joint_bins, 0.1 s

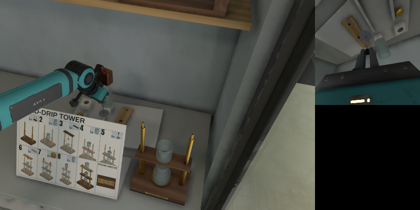R joints 11 3 99 1 54 0, 766 -132 962, 41 -7 -91, 18 98 1, 12. Camera 96 -565 1691, 70 19 -69, 31 -95 5

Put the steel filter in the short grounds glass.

134 127 124 129 132 126 16
